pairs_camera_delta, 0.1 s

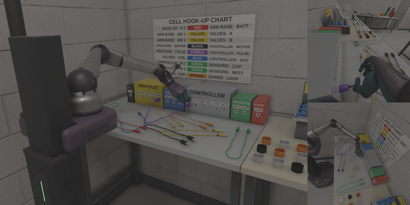R 190 -7 1411, 47 75 46, 44 25 -86, 9, tips 17 30 106, 17 64 108, 7 44 73, -10 40 63, -22 40 56. Base. Camera 509, -4 -96 -29

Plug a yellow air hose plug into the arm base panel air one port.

position x=-4 y=+9 z=-42 rotation rx=+0.4 ry=+20.9 rz=+6.8 grip=-1 thumb thumb_x=-1 thumb_y=+0 thumb_z=+0 index index_x=-1 index_y=+0 index_z=+0 middle middle_x=+0 middle_y=+0 middle_z=+1 ring ring_x=+0 ring_y=+0 ring_z=+2 little little_x=+0 little_y=+0 little_z=+1 | base forward=+0 left=+0 turn_left=+0.0
